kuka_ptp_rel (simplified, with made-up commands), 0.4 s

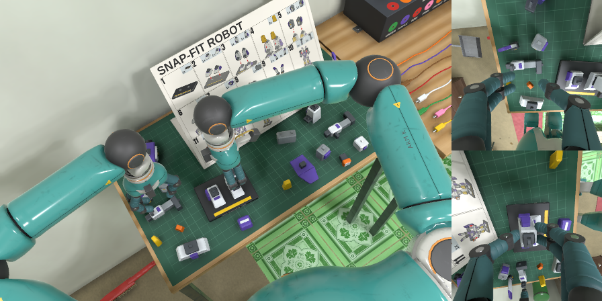R joints 125 41 -77 99 -77 91 81, 450 13 82, -5 -2 -100, -100 -8 5, 22, tips 0 -18 144, 12 21 146, -12 21 146. L joints 126 77 -83 119 -75 87 -16, 448 190 95, 0 3 -100, 9 -100 -3, 37, tips 0 28 145, 12 -27 147, -12 -26 147. Torso joints 353. Base. Camera 64 62 898, 48 -6 -88, -34 -93 -12

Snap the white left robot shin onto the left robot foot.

R: PTP_REL {A1 0.65, A2 0.20, A3 0.49, A4 -0.18, A5 0.73, A6 0.68, A7 -0.09}
R: GRIP(42.7)
R: SET_thumb({thumb_x 0.0, thumb_y -15.1, thumb_z 0.0})
R: SET_index({index_x 0.0, index_y 11.9, index_z -0.5})
R: SET_middle({middle_x 0.0, middle_y 12.3, middle_z 0.0})
L: PTP_REL {A1 -0.02, A2 0.02, A3 -0.01, A4 0.10, A5 -0.03, A6 -0.04, A7 0.07}
L: GRIP(37.2)
